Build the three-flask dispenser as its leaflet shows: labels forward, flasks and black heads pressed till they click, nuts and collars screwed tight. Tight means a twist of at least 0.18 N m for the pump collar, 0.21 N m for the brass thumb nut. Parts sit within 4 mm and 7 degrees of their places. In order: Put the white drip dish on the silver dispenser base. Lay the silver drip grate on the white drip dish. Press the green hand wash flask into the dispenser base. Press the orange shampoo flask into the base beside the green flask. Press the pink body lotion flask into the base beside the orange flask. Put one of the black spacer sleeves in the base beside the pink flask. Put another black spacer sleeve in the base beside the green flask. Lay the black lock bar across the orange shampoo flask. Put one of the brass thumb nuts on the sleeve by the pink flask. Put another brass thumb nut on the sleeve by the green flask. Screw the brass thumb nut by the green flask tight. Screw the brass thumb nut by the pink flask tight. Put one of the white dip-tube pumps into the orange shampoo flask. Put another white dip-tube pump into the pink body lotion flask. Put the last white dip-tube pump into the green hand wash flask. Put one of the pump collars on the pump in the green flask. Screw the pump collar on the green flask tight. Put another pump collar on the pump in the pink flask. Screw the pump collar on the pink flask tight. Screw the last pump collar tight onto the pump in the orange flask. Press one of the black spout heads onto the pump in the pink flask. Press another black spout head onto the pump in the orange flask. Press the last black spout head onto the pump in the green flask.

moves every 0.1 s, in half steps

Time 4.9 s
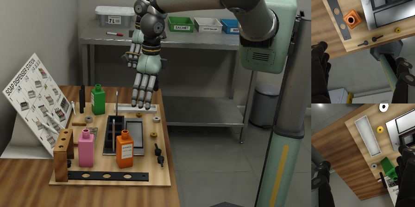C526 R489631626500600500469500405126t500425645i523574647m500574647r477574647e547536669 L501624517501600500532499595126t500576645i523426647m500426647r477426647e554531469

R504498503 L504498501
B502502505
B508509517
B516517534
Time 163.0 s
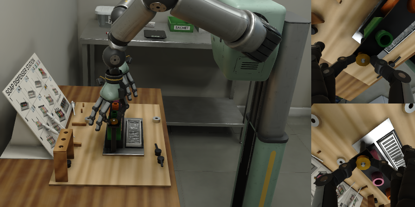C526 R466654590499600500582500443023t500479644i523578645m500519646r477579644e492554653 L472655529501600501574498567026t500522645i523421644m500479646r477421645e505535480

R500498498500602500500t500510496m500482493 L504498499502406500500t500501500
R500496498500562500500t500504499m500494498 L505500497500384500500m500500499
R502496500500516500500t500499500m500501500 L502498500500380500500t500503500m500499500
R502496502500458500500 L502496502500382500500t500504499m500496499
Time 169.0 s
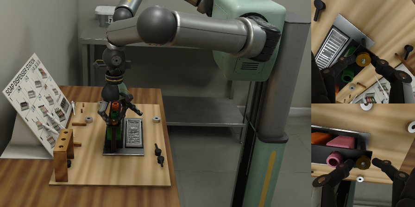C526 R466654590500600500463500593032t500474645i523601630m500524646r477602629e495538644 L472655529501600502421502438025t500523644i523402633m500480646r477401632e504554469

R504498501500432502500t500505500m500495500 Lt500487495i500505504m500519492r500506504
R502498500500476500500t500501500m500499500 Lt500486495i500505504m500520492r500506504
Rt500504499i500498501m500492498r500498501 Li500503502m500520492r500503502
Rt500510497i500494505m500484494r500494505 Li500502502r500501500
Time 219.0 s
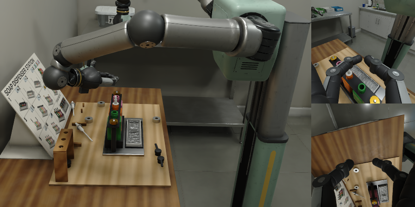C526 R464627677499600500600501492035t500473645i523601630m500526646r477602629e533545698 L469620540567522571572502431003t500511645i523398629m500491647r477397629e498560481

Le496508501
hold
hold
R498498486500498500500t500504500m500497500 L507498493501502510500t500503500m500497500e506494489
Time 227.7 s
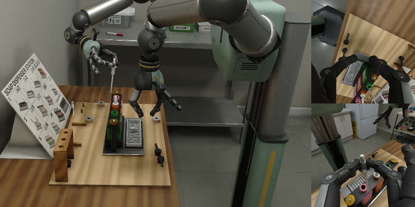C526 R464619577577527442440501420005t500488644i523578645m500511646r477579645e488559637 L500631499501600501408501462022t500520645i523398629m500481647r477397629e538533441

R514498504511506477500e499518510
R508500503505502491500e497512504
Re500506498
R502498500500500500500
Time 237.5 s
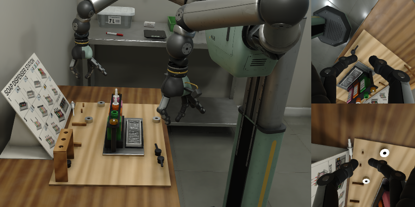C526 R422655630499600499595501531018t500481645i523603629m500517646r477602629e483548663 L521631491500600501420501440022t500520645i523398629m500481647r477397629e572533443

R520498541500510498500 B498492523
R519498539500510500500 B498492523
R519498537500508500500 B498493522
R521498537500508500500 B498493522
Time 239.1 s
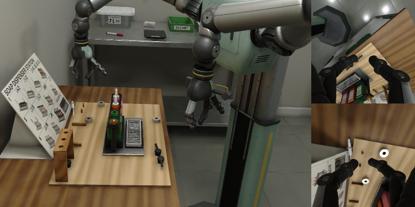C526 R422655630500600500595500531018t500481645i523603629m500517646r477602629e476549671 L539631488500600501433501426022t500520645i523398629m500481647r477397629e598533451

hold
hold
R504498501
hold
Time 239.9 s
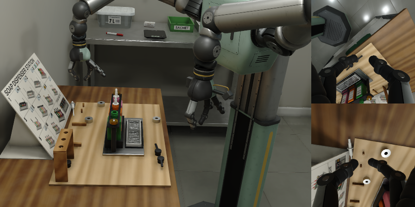C526 R420658630504600496595498530018t500481645i523603629m500517646r477602629e474552671 L539631488500600501433501425022t500520645i523398629m500481647r477397629e598533451

R460570500484504484500t500501500i500500499m500499500e466574455
R458576500482504481500m500499500e464588438
R460572500482504481500t500505499i500499501m500493498r500499501
R469558502486504486500t500501501i500502498m500500501r500500499
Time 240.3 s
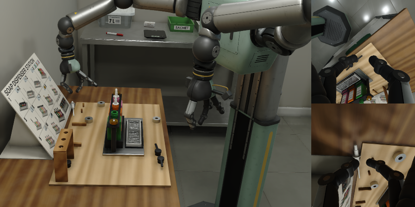C526 R411675629518597483595487529010t500484644i523599632m500512645r477602630e467569658 L539631488500600501433501425022t500520645i523398629m500481647r477397629e598533451

R478534501491502493500t500502500m500498500
R490516501t500506498i500500499m500492497r500498501e491544452
R498504500498500500500t500500501i500504496m500502500r500502498e496526471
Rt500499501i500504496r500502498
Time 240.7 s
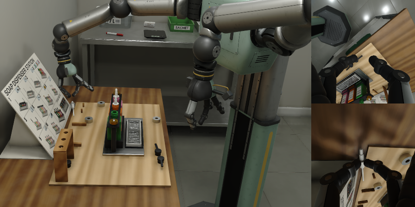C526 R409679629521596480595485529006t500486644i523598633m500510645r477597634e465578648 L539631488500600501433501425022t500520645i523398629m500481647r477397629e598533451

Rt500497501i500507494m500506502r500502498
Ri500504496r500502498
Ri500504496m500501501
Ri500501499
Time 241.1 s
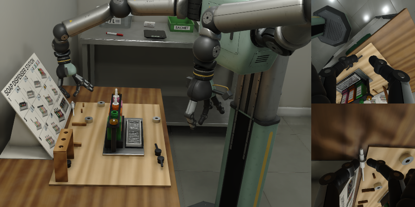C526 R408679629521596480595486528013t500484645i523602629m500515646r477595635e465577648 L539631488500600501433501425022t500520645i523398629m500481647r477397629e598533451

hold
hold
R506502499500502500500
R504510499
R504520501500502500500
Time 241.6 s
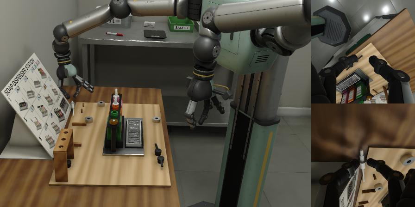C526 R408680629520596480595486528013t500484645i523603629m500515647r477595635e465578648 L539631488500600501433501425022t500520645i523398629m500481647r477397629e598533451

R504526499
R504528499502502500500
R504526499t500502500m500498500r500507494
R506518501t500505500m500495500
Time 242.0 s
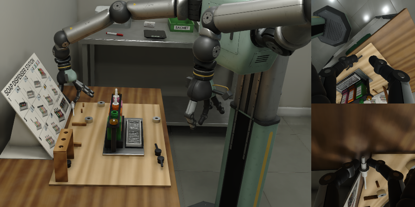C526 R409687629520596481595485526011t500485645i523602629m500514647r477597634e465583645 L539631488500600501433501425022t500520645i523398629m500481647r477397629e598533451

R504508501m500495500
R504502501t500505500m500495500
R504500501t500501500m500499500
Rt500504498i500498501m500492496r500502498
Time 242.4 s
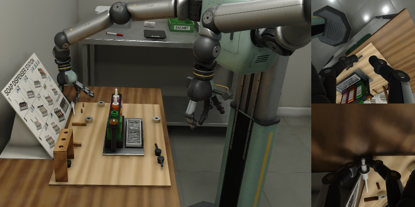C526 R409687629520596480595485526005t500488645i523602629m500511647r477600632e465584644 L539631488500600501433501425022t500520645i523398629m500481647r477397629e598533451

Rt500509496i500495504m500484492r500499501
Rt500512494i500494505m500480490r500495504
Ri500494505m500482491r500493505
Ri500494505r500493505
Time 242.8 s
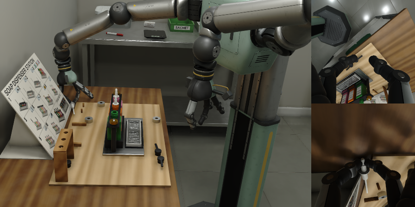C526 R409688629520596480595485526002t500489644i523596635m500509646r477593637e465584644 L539631488500600501433501425022t500520645i523398629m500481647r477397629e598533451

Ri500493505r500493505
R504498501498500502500i500493504r500493504
R504498501497500506500t500507497i500493504m500488495r500494504
R504498501497498508500t500505498i500493504m500490496r500495503
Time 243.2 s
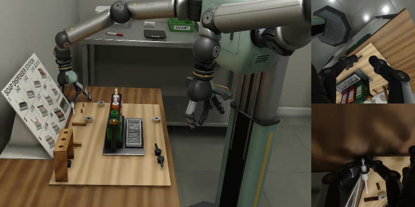C526 R409688629518596479596488527002t500489644i523587640m500509646r477586641e465583647 L539631488500600501433501425022t500520645i523398629m500481647r477397629e598533451

R502496500497496510500i500493504r500496502
R500496500498496512500t500505499i500493504m500492497r500498501
R500496498499498510500t500505498r500499500
R502496498497500506500t500503499i500499500m500496498
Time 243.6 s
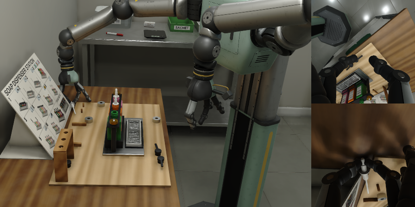C526 R408687629512597478596495529003t500489645i523580644m500509646r477583643e467581655 L539631488500600501433501425022t500520645i523398629m500481647r477397629e598533451

R502496500497500504500t500500499i500503498m500499500r500501500
Ri500504498m500500499
Rt500499500m500500499
Rt500499500m500501500
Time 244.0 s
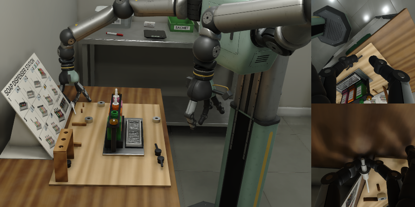C526 R408687629511597477596496529006t500488644i523584642m500511646r477584643e467580657 L539631488500600501433501425022t500520645i523398629m500481647r477397629e598533451

Rt500498500m500501500
Rt500497500m500502500
Rt500498500
Ri500507496r500507496
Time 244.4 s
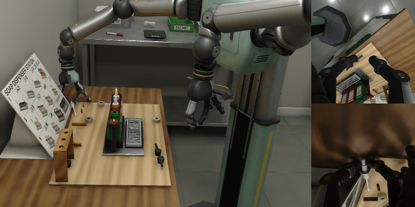C526 R408687629511597477596496529010t500485645i523584642m500513646r477584643e467580657 L539631488500600501433501425022t500520645i523398629m500481647r477397629e598533451

Ri500512492m500501500r500508495
Ri500513491r500513490
Rt500499500i500511492
Ri500508494r500507494
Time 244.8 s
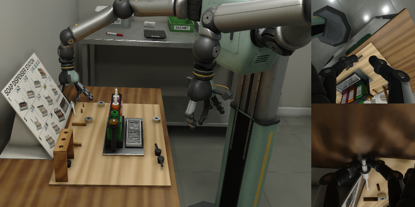C526 R408687629511597477596496529011t500485645i523599632m500513646r477594637e467580657 L539631488500600501433501425022t500520645i523398629m500481647r477397629e598533451

R504498499
R504500499i500502498
Rr500505496
hold
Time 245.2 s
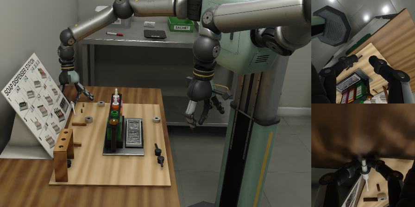C526 R408688629511597477596496529011t500484645i523600631m500513646r477596635e467581657 L539631488500600501433501425022t500520645i523398629m500481647r477397629e598533451

Rt500501500m500499500r500507494
Rt500504500m500496500
hold
Rt500504500m500495500
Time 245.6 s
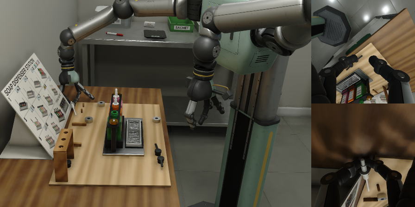C526 R408688629511597477596496529007t500487645i523600632m500511647r477600632e467581657 L539631488500600501433501425022t500520645i523398629m500481647r477397629e598533451

Rt500499500m500499500r500503497
Rt500504498i500502498m500493497r500502498
Rt500508497i500499501m500487494r500498501
Rt500511495i500495504m500484492r500495504
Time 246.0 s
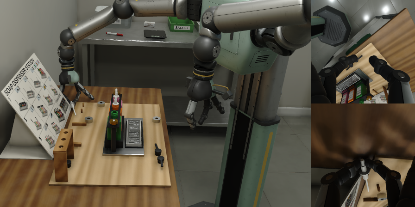C526 R408688629511597477596496529004t500488644i523598633m500509646r477597634e467581657 L539631488500600501433501425022t500520645i523398629m500481647r477397629e598533451

Ri500494505r500494505
Rt500510496i500493505m500484493r500496503
Rr500497502
Rt500506498i500495503m500489496r500497502
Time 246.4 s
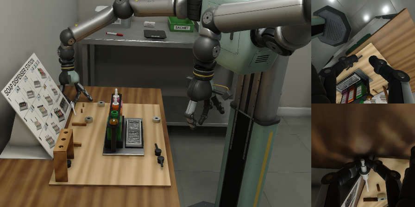C526 R408688629511597477596496529003t500489644i523591639m500509646r477590639e467581657 L539631488500600501433501425022t500520645i523398629m500481647r477397629e598533451

Rt500504499i500495503m500493497
Ri500495503r500498501
R502494500t500505498i500495503
R504488501r500499501
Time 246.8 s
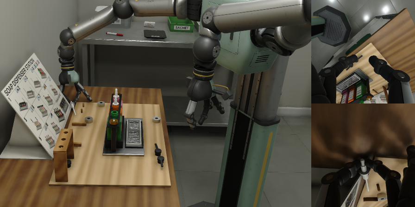C526 R408687629511597477596496529004t500488645i523585642m500509646r477588640e467580657 L539631488500600501433501425022t500520645i523398629m500481647r477397629e598533451

R506478501r500497501
R506468499r500498501
R508460501
R508458501r500497501
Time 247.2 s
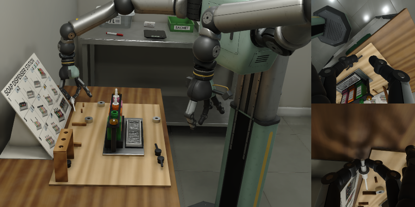C526 R409680629510597477596496529004t500488645i523584643m500510646r477586641e468577661 L539631488500600501433501425022t500520645i523398629m500481647r477397629e598533451

R508466501
R506476499
R504488499r500497501
hold
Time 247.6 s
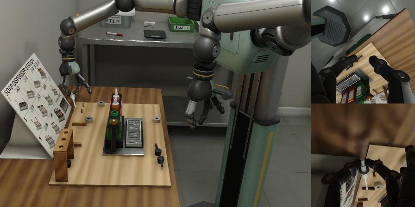C526 R409676629511597477596496529004t500488645i523584643m500510646r477581643e469574663 L539631488500600501433501425022t500520645i523398629m500481647r477397629e598533451

hold
hold
R504490501
R504478501
R504460499
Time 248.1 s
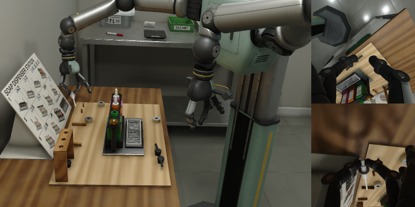C526 R409675629511597477596496529004t500488645i523584643m500510646r477580644e469573663 L539631488500600501433501425022t500520645i523398629m500481647r477397629e598533451

R504446499
R502432500
R502424498
R505418497500500498500
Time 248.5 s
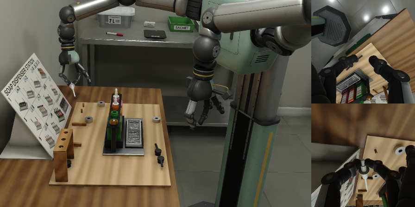C526 R409661629510597477596497529004t500488645i523584643m500510646r477580644e470566666 L539631488500600501433501425022t500520645i523398629m500481647r477397629e598533451

R509416491501504496500
R515418480501508494500t500506498i500499500m500490496r500499501
R523418467501510492500t500508497m500488495e500456486
R536416449501510490500t500506498i500498501m500490496r500498501e501446482
